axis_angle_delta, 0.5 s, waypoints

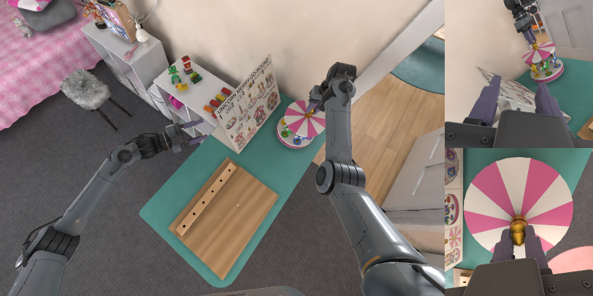R 623 -445 223, -1 0 -100, -35 -94 0, 19. L 530 39 307, 29 -96 -7, -76 -18 -62, 50. Base. Head -6 69. Camera 215 -5 911, 36 -4 -93, -10 -100 0

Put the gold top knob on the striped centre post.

right position: 0.2 0.0 0.1; rotation: -0.01 0.00 -1.00 65.3; gripper: 0.0
left position: 0.1 0.0 0.0; rotation: -0.79 -0.53 -0.31 0.1
base: 0.0 0.0 0.0
